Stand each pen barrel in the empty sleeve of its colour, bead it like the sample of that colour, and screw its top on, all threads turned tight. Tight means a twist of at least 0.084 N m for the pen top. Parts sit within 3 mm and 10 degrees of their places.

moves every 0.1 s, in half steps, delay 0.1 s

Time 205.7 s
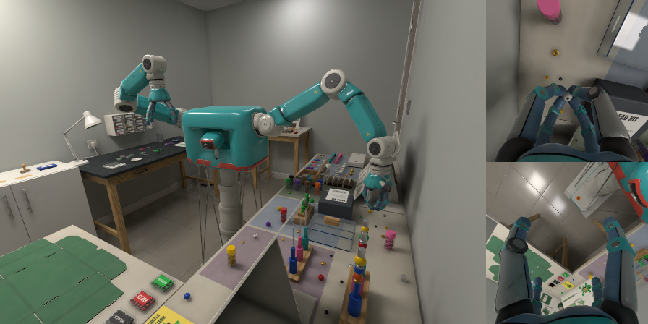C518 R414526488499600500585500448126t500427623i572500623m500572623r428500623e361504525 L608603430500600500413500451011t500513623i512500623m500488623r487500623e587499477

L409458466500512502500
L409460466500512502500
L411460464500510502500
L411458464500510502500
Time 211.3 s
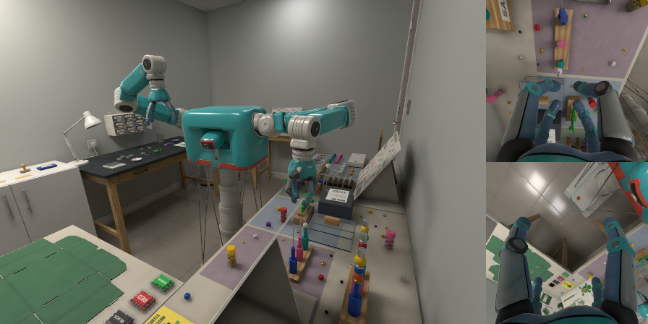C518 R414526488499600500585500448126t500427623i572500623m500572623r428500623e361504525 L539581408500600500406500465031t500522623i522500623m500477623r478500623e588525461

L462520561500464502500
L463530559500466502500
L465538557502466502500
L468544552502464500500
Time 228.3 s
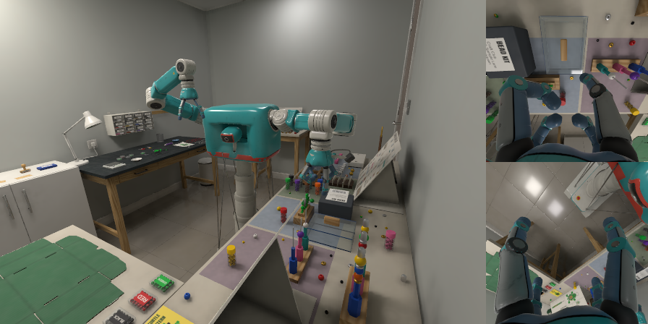C518 R436526523499600500585500448126t500427623i572500623m500572623r428500623e383504561 L558580425500600500525500403042t500536631i519500591m500481591r481500591e599538484

Lt500504500
Lt500504500
Lt500504500
Lt500504500
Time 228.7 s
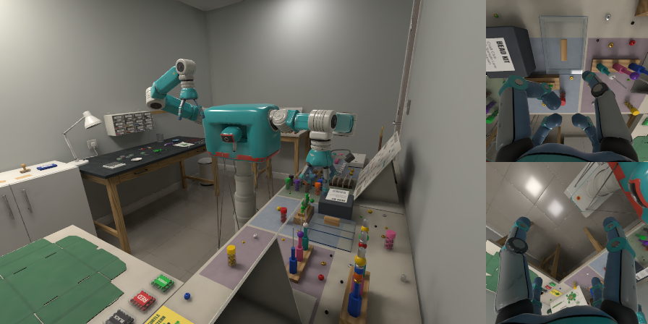C518 R436526523499600500585500448126t500427623i572500623m500572623r428500623e383504561 L558580425500600500525500403047t500541631i519500591m500481591r481500591e599538484

Lt500504499
Lt500504499
Lt500504499
Lt500504499
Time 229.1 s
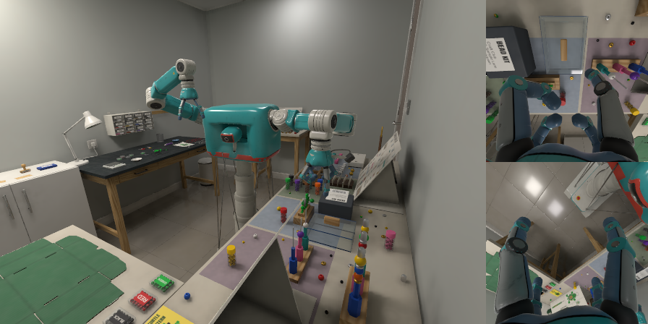C518 R436526523499600500585500448126t500427623i572500623m500572623r428500623e383504561 L558580425500600500525500403052t500546630i519500591m500481591r481500591e599538484

Lt500503499
Lt500503499
Lt500503499
Lt500503499
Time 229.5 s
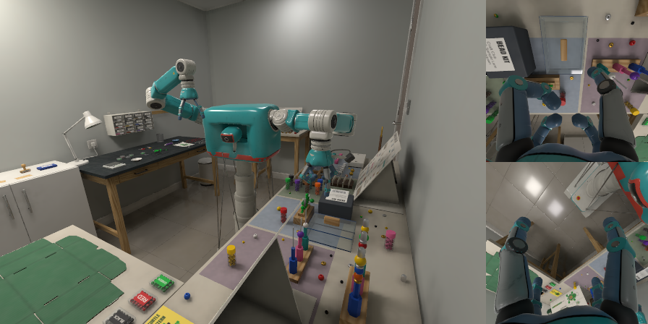C518 R436526523499600500585500448126t500427623i572500623m500572623r428500623e383504561 L558580425500600500525500403056t500550629i519500591m500481591r481500591e599538484

Lt500503499
Lt500503499
Lt500503499
Lt500503499
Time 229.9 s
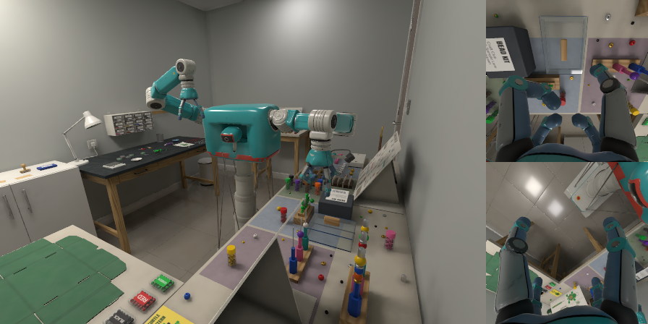C518 R436526523499600500585500448126t500427623i572500623m500572623r428500623e383504561 L558580425500600500525500403059t500554628i519500591m500481591r481500591e599538484

Lt500503499
Lt500503499
Lt500503499
Lt500503499
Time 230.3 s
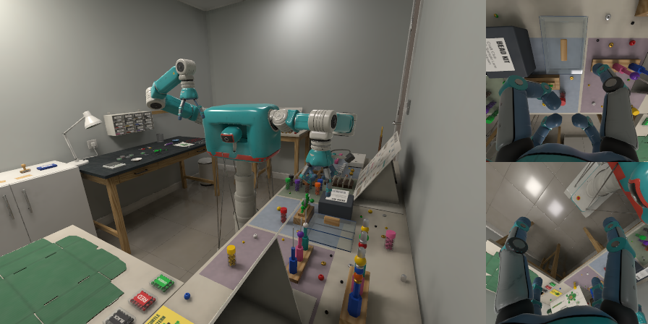C518 R436526523499600500585500448126t500427623i572500623m500572623r428500623e383504561 L558580425500600500525500403063t500557626i519500591m500481591r481500591e599538484

Lt500503499
Lt500503499
Lt500503499
Lt500503499
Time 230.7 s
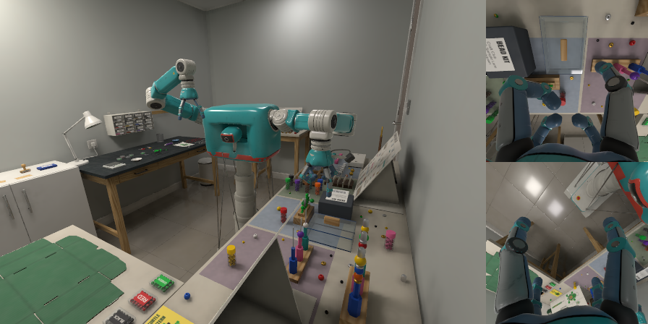C518 R436526523499600500585500448126t500427623i572500623m500572623r428500623e383504561 L558580425500600500525500403067t500561625i519500591m500481591r481500591e599538484

Lt500503499
Lt500503499
Lt500503499
L494504501500490500500t500503498
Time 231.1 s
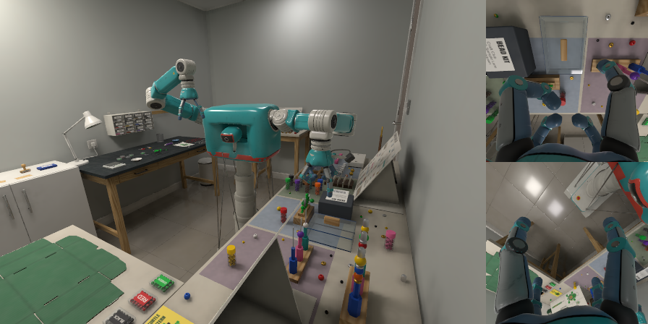C518 R436526523499600500585500448126t500427623i572500623m500572623r428500623e383504561 L558580425500600500525500403071t500565624i519500591m500481591r481500591e599538484

L482516500500472500500
L471526500500454500500t500501499
L463532500500444500500t500499500
L461534498500438500500
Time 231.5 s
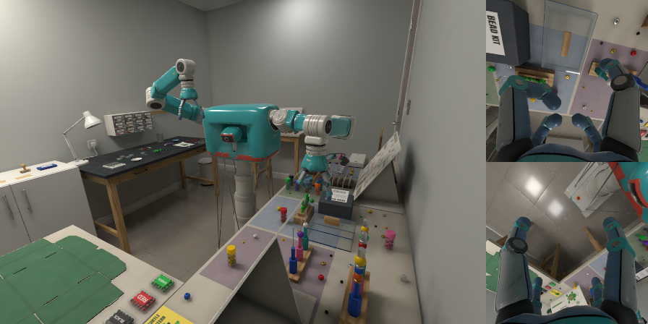C518 R436526523499600500585500448126t500427623i572500623m500572623r428500623e383504561 L554583425500600500544500410073t500567622i519500591m500481591r481500591e597540482

L459536499500436500500t500498500
L459538499500436500500
L461540500500434502500
L461538500500434502500t500498500
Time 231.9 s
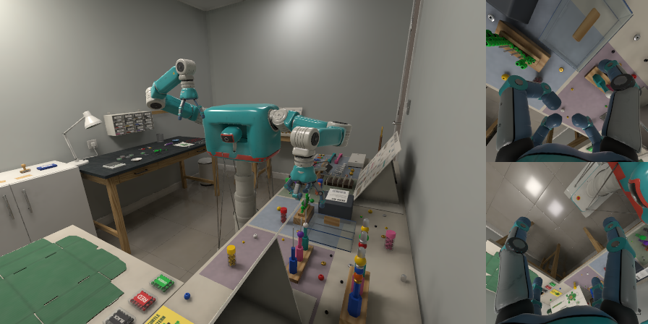C518 R436526523499600500585500448126t500427623i572500623m500572623r428500623e383504561 L544593424500600500584500446071t500565622i519500591m500481591r481500591e592546479

L463540500502436500500
L463540498502436500500t500498500
L465542497500434500500t500498500
L473544500500436500500t500498500
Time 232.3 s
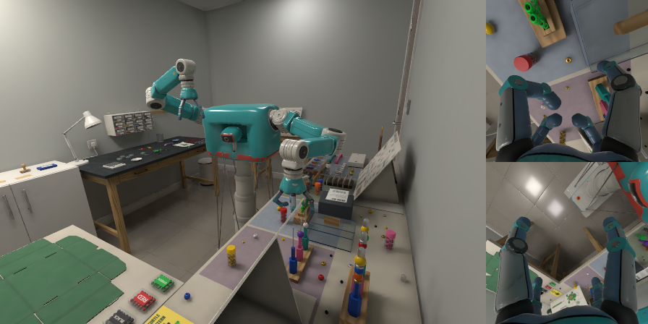C518 R436526523499600500585500448126t500427623i572500623m500572623r428500623e383504561 L536603424500600500600500493069t500563622i519500591m500481591r481500591e586553476

L488546502500442500500t500498500
L497544503500456500500t500498500
L500544502t500498500
L500532500t500498500
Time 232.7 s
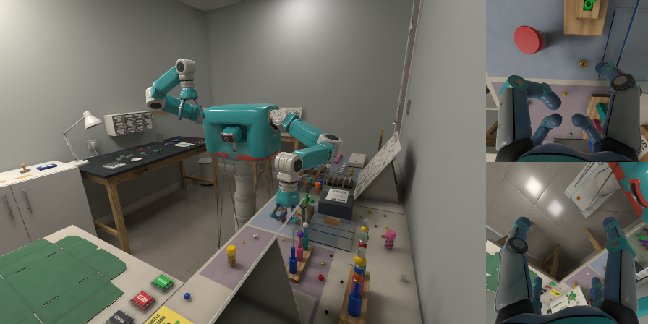C518 R436526523499600500585500448126t500427623i572500623m500572623r428500623e383504561 L533613424500600500595500530066t500560622i519500591m500481591r481500591e582559476

L500512500498500500500t500498500
L502500502t500498500
Lt500498500
Lt500498500
